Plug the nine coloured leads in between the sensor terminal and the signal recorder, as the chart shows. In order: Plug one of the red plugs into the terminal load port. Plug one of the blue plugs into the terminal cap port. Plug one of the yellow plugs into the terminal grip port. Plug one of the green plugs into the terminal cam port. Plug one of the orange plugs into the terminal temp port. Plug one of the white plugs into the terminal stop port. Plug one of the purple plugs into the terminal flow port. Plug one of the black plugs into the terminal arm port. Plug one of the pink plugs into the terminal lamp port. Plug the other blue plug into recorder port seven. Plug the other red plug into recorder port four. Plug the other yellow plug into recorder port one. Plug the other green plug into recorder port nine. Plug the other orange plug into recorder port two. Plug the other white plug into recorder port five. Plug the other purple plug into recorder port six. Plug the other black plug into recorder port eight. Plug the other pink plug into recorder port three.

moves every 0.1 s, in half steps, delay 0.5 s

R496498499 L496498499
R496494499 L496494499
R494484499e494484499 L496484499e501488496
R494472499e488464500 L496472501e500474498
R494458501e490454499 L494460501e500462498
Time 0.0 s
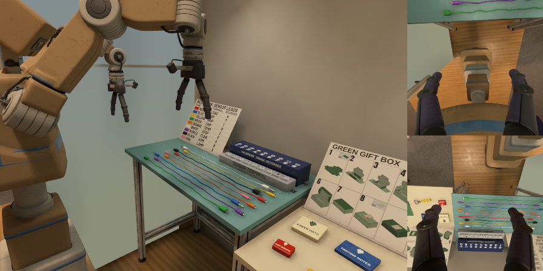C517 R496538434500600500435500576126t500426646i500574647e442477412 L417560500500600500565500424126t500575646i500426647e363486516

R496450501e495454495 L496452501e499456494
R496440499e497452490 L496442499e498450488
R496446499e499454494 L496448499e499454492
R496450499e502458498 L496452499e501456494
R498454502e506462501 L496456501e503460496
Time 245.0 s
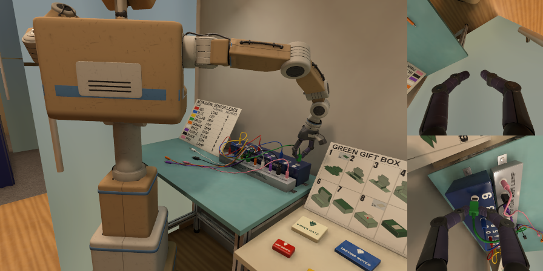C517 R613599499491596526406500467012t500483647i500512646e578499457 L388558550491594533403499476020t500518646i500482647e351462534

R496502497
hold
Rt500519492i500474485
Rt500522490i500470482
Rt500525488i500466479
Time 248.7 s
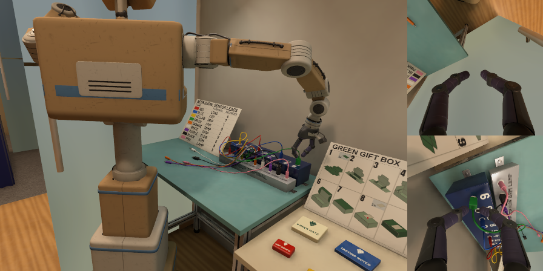C517 R611593498492596525405501468019t500481645i500517646e577497451 L388558550491594533403499476020t500518646i500482647e351462534

R406484533483564504500e517492565 Le502502500
R404492533483564508500e518490583
R405502531482564512500
R405504531482564514500
R409504529484564514500
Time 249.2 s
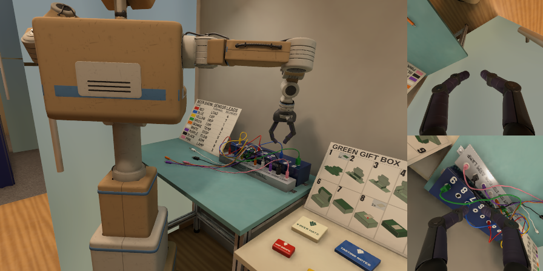C517 R584581506505599512403502525023t500480646i500520647e576496446 L388558550491594533403499476020t500518646i500482647e352462534

R409504527483564518500
R411504526485562520500
R415504528489562523500
R411504528490562527500
R411506528492560529500
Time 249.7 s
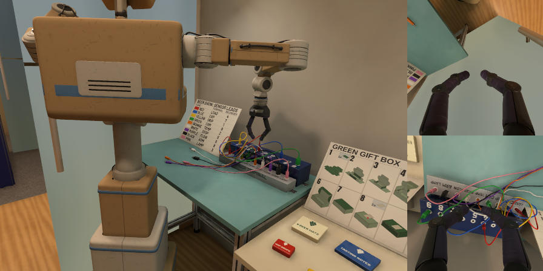C517 R563582513499600497429501571023t500480646i500520647e578496468 L388558550491594533403499476020t500518646i500482647e352462534

R409506527496560530500
R407504529499558532500
R405504529503558535500
R399506530507558537500
R395508529511556538500
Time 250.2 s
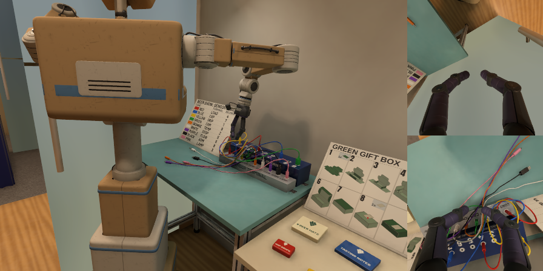C517 R536585522471596494484502599023t500480646i500520647e577498481 L388558550491594533403499476020t500518646i500482647e352462534

R389516530517554539500
R388526532521552537500
R394546531523550536500
R403568526523544534500
R412584524524540528500
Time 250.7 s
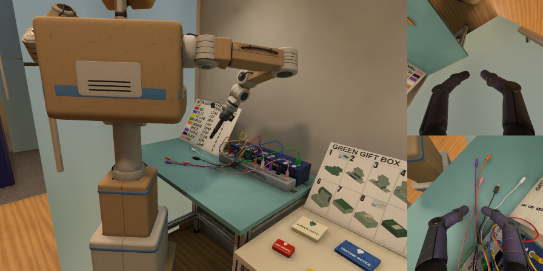C517 R511587530448584515530502595023t500480646i500520647e577502480 L388558550491594533403499476020t500518646i500482647e352462534

R418588521523534522500e424640523
R427580516516522512500e422616521
R437566515
R454550514
R468534510
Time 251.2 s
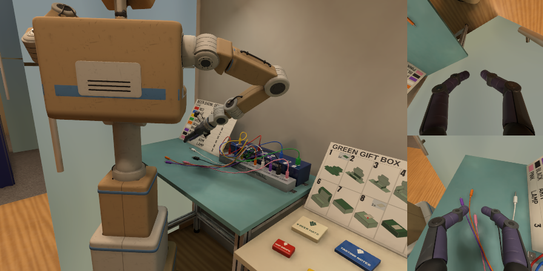C517 R484601539438560551565502576023t500480646i500519647e569525487 L388558550491594533403499476020t500518646i500482647e352462534

R483516504
R494504499
hold
hold
hold
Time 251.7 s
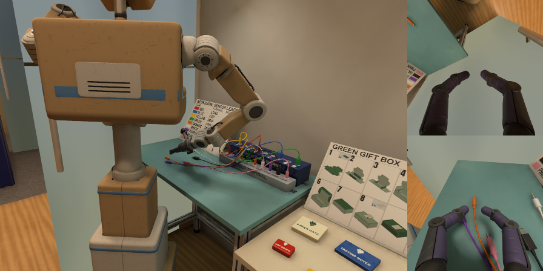C517 R469617544440552561572501570023t500480646i500519647e553545491 L388558550491594533403499476020t500518646i500482647e352462534

hold
R500498498
R502500498
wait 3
R489508506502500500500t500506500i500494500
R482520516504500501500
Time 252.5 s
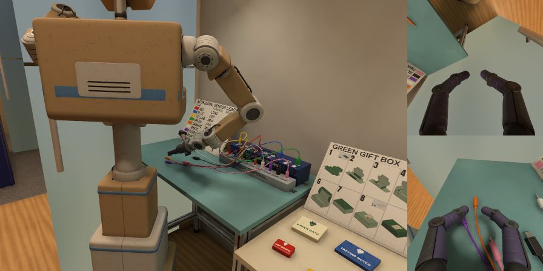C517 R468618544441553561572501569023t500480646i500519647e552546491 L388558550491594533403499476020t500518646i500482647e352462534

R481528518t500506500i500494500
R484530516t500505498i500493497
R490528511t500512495i500483493
R493520505t500501500i500499500
R491512505504502503500i500504502
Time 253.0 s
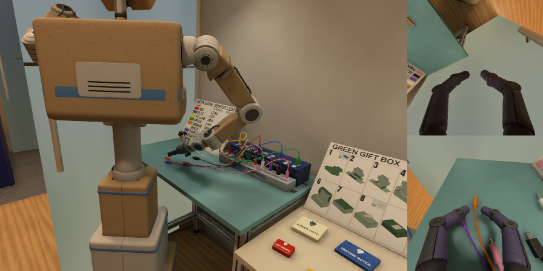C517 R467621546440551562572500569015t500484646i500516647e549548492 L388558550491594533403499476020t500518646i500482647e352462534

R488504510507502505500t500495502i500507503
R484500512509500507500i500505502
R486500514507500507500t500498501i500502501
R484502514507500507500
R486504512507500507500i500499500
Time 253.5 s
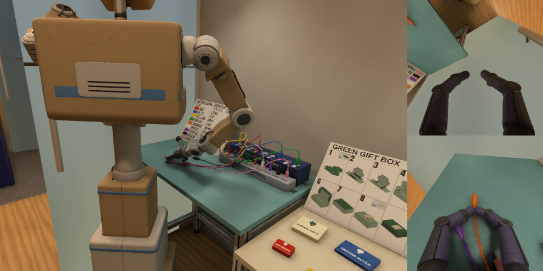C517 R464628549440550563572500569002t500490645i500509645e543553492 L388558550491594533403499476020t500518646i500482647e352462534

R491504507506500503500
Rt500499500
hold
Ri500499499
Rt500493500i500506499
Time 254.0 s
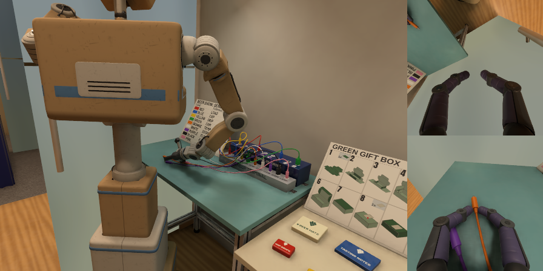C517 R460628553437541566572500569008t500488646i500513647e537557492 L388558550491594533403499476020t500518646i500482647e352462534

R501498496t500491500i500508499
R501496496t500490501i500507500
R498496500504500503500t500492501i500503500
R493496505507500505500t500496501i500500501
R491498505507500507500t500501500
R491498505507500507500t500504500
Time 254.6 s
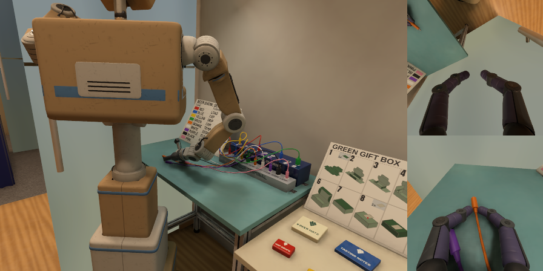C517 R460628554437540566572500569011t500486645i500514646e536557492 L388558550491594533403499476020t500518646i500482647e352462534

R493498507509500507500
R491500505509500507500
R496502501t500501500
R498504500
hold
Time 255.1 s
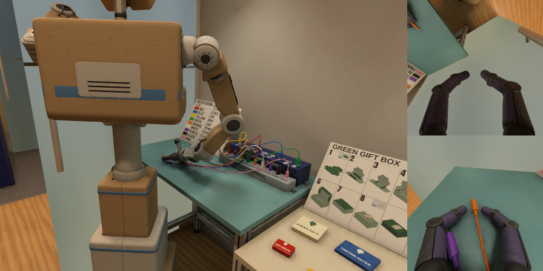C517 R459628555435535568572500569024t500477646i500519647e532559490 L388558550491594533403499476020t500518646i500482647e352462534

R501502496
hold
hold
R500506498t500505500i500494500
R500510498
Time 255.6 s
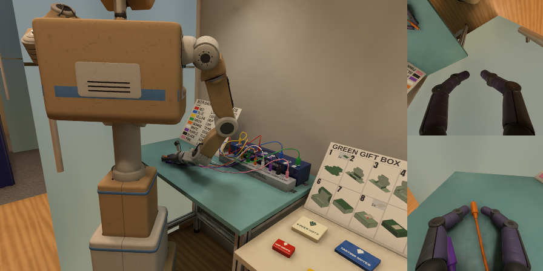C517 R457628556434529569572499569020t500481646i500518647e528561489 L388558550491594533403499476020t500518646i500482647e352462534

Rt500505500i500494500
Rt500506500i500493500
Ri500493499
R504508499t500506499i500493499
R502492500t500506498i500493497e509492509
R502472498500502498500t500513494i500483492e526484516
